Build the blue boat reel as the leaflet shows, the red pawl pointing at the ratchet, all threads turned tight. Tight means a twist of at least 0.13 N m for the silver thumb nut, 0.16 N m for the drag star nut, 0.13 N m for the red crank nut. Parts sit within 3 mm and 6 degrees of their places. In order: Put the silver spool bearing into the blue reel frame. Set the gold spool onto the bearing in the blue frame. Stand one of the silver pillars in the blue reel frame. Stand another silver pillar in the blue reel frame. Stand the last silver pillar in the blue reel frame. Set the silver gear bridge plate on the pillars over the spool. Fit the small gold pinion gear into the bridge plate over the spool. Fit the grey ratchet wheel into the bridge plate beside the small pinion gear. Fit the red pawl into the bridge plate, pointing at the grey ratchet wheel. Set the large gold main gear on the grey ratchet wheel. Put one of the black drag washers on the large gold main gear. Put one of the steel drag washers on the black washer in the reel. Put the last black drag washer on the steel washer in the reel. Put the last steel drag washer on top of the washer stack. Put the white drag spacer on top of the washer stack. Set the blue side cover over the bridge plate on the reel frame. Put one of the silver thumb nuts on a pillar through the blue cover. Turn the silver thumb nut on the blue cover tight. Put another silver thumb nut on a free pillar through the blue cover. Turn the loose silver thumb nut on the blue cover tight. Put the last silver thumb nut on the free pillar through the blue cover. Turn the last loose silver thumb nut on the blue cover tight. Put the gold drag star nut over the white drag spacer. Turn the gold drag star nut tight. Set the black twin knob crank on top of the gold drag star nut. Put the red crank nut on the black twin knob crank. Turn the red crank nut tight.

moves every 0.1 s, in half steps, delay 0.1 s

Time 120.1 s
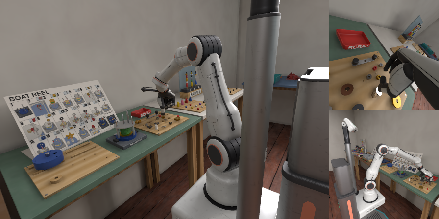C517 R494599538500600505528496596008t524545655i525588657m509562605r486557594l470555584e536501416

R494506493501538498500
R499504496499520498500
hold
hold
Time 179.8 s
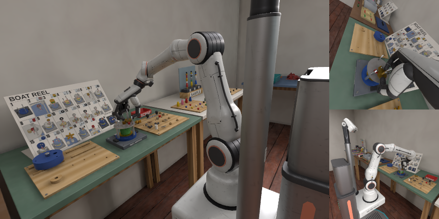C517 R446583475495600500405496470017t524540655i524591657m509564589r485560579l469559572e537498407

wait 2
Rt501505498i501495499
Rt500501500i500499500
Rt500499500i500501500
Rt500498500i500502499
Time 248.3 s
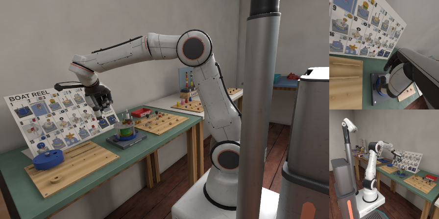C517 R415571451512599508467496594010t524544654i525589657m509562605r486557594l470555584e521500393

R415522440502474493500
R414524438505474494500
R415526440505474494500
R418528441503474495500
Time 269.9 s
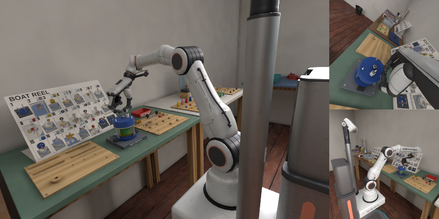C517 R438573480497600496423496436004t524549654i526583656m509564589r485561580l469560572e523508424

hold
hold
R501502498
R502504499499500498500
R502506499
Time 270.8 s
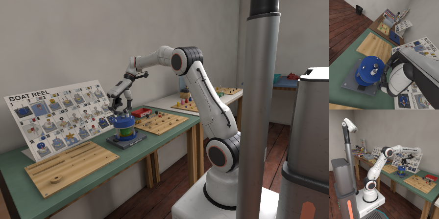C517 R438575480498600496423496436004t524549654i526583656m509564589r485561580l469560572e523508425

R502508499
R502506499
hold
hold
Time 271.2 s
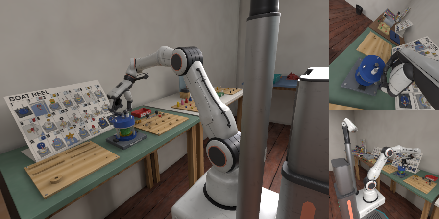C517 R438577480498600496423496436004t524549654i526583656m509564589r485561580l469560572e523509425

hold
Rt501503499i500497499
Rt500500499i500499500
Rt500499500i500501500
Rt500498500i500502500
Rt500498500i500502499
Rt500497500i500503500
Ri500503500
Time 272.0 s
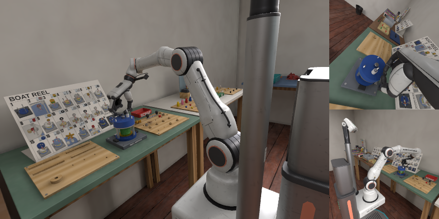C517 R438577480498600496423496436008t524546654i526586656m509564589r485561580l469560572e523508425

Ri499503500m500499505r500498503l501498503
Rm500499508r501496505l500498504
Rt500499501m500500508r501497509l500497508
R513498500502500499500m500500508r500500506l500499505
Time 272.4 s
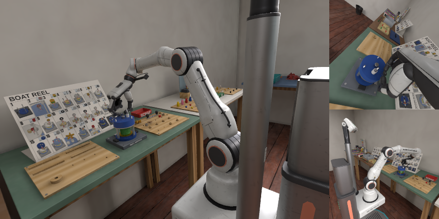C517 R438577480498600496423496436011t524544654i525589656m509563596r486558584l469558576e523509425

R533500507505500496500m500499507r500500504l501500504
R532500509m499500503r500500503l501500502
R503500511m499500503r500500503l501500502
R489500518i501493498m500500502r500500503l500500502
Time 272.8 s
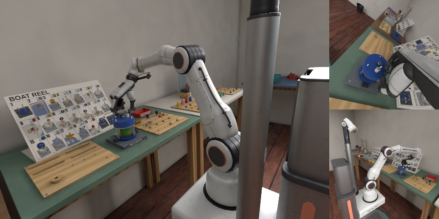C517 R442577481500600498423499436015t524543655i524595658m509562603r486558590l469557582e524508424

R492500528i501492498r500500503l500499502
R488500522i501492498r500499502
R473500508i501491497l501499501
R464498486i501492497
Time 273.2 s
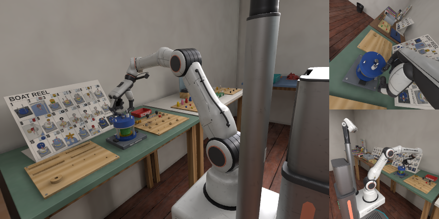C517 R438577485500600498423499436012t524543655i524590657m509562604r486557593l469556584e521511428

R469496467i500498499
R489498464i500502501m500500501
R516498476i499503501
R525498480501500502500t502502499
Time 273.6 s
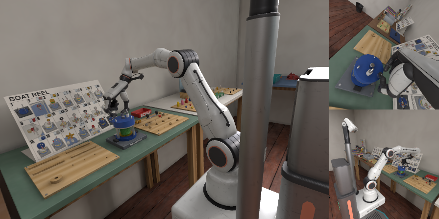C517 R434577480500600499423500436012t521541655i525588656m509562605r486557594l470555584e521509425

R518498470t505503499
R517498472t506505498
R529498487t505507498
R536498514t502507498
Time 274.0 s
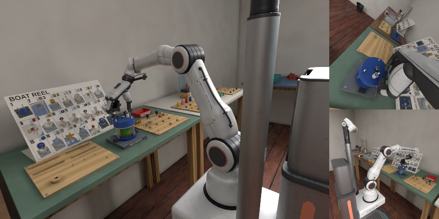C517 R438577475500600499423499436012t526542655i525589656m509562605r486557594l470555584e525505420

R532498536t499501500
R513500538
R490498524t498498501
R480498523
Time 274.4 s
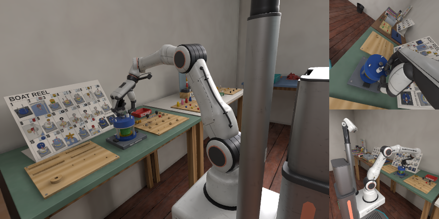C517 R443577480500600498423498436010t525545654i525591656m509562605r486557594l470555584e525507423

R483500534
R487502527
R474500510i501493498
R464498486i501493498
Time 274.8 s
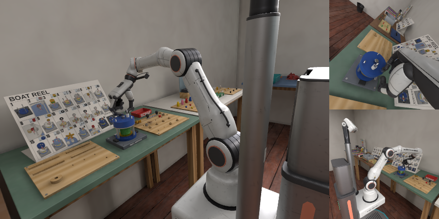C517 R438577485500600499423499436012t524544655i524592657m509562605r486557594l470555584e521511428

R469496466i500498500
R489498464i500501500
R516498476
R525498478i500501500
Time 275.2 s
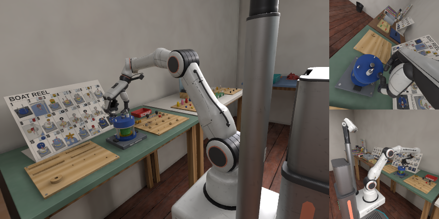C517 R434577480500600499423500436012t521542655i525589656m509562605r486557594l470555584e521509424

R518498470t505503499
R517498472
R529498487t505507498
R538498514t503507498
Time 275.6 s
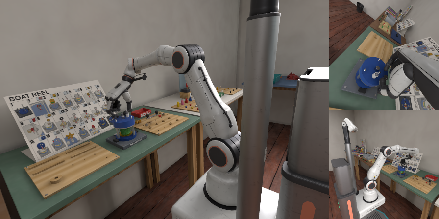C517 R438577475500600499423499436013t525542655i525589656m509562605r486557594l470555584e525505420

R532498536t500502499
R511500536t498499500
R490498522
R482498516
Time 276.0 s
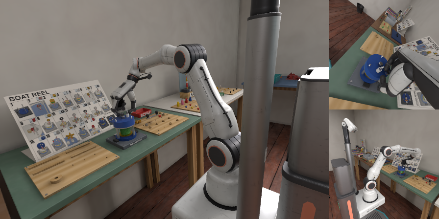C517 R443577480500600498423498436010t525545654i526591657m509562605r486557594l470555584e525507423

R488500514
Ri500496499
Ri500495499
Ri500494498
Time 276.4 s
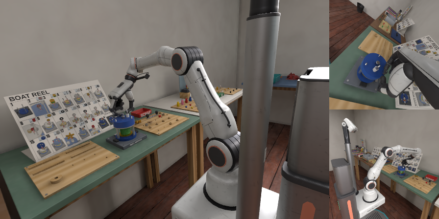C517 R440577481500600499423499436013t525544654i524593658m509562605r486557594l470555584e523508424

R504500507
R503500518i501493498
R499500525i501492497
R482498516i501491497
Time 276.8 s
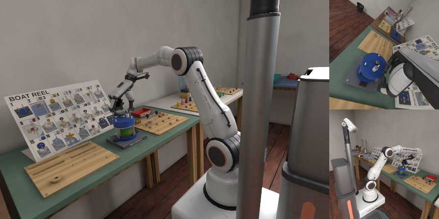C517 R440577483500600499423499436013t525544654i524594658m509562605r486557594l470555584e522510426

R468498497
R467498472i501495498
R480498462i500502501
R506498471i499504501
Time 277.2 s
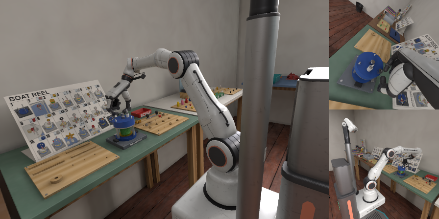C517 R434577481500600499423499436008t525544654i526585655m509562605r486557594l470555584e520510426

R523496480t501501500
R521498473t504503500
R515498466
R523498480t505506499
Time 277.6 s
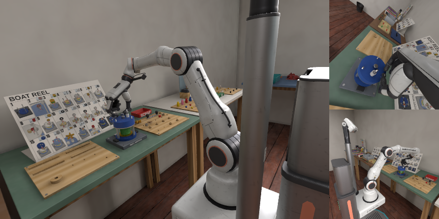C517 R437577477500600499423499436016t522539656i525589656m509562605r486557594l470555584e524506421

R534498502t503507498
R536498529t501503498
R522500539t499500500
R499500530t498498500
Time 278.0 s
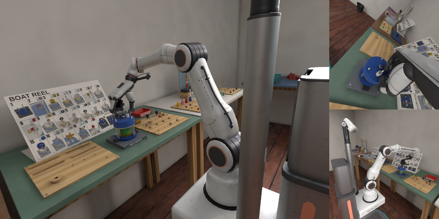C517 R443577479499600499423499436009t526545654i525589656m509562605r486557594l470555584e526506422

R482500522i500499500
R482500530i499498500
R488502531
R480500517i500494498
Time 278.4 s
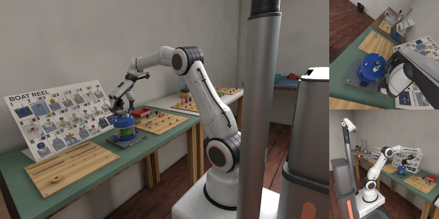C517 R440577483500600499423499436014t524544654i524595658m509562605r486557594l470555584e522510427

R467498495i501493498
R465496473
R478498463i500500501
R505498469i500501500
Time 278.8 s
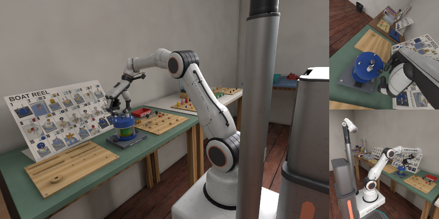C517 R433577482500600499423499436011t524543654i525588656m509562605r486557594l470555584e520510426

R525496480i500501500
R524498474t505503500
R515498468t505504499
R521498481t505506498
